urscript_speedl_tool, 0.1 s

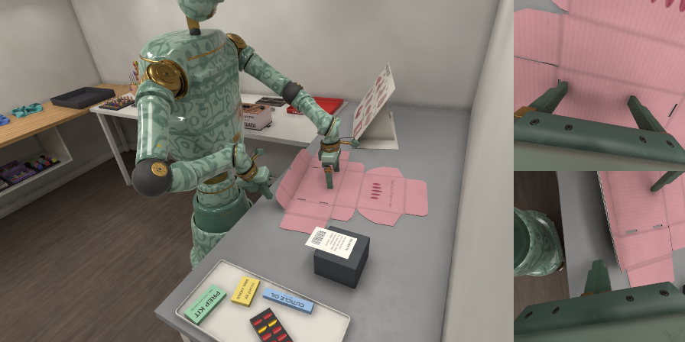R -38 629 853, 41 90 15, 86 -33 -38, 0. L 210 655 964, 8 100 -3, -40 0 -92, 109. Base. Camera 671, -7 52 85, 99 13 0

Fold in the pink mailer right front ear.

speedl(in_tool([-0.019, 0.062, 0.039, 0.00, 0.00, 0.00]), a=5) # right
rq_move(255) # right
speedl(in_tool([0.000, 0.000, 0.000, 0.00, 0.00, 0.00]), a=5) # left
rq_move(0) # left
set_base([0.000, 0.000, 0.00])
